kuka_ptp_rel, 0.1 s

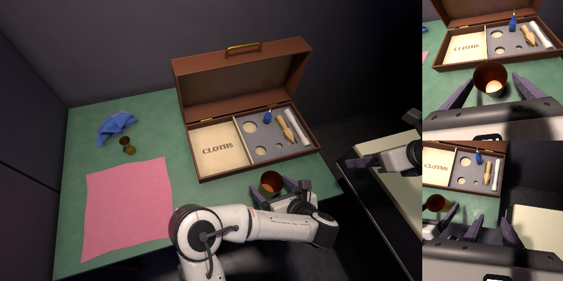R joints 139 35 -115 95 -65 77 -141, 518 -158 1021, 37 9 -93, 24 -97 0, 50. L joints 118 16 -111 117 -113 86 117, 507 78 878, 68 19 -70, 26 -97 0, 113. Torso joints 207. Base. Camera 253 280 1584, 53 -1 -85, -3 -100 -1

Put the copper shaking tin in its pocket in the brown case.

R: PTP_REL {A1 -0.08, A2 0.03, A3 -0.06, A4 0.15, A5 -0.10, A6 -0.14, A7 0.09}
L: PTP_REL {A1 -0.18, A2 -0.08, A3 -0.23, A4 -0.01, A5 -0.25, A6 -0.13, A7 0.19}
SET_torso({t1 1.2})
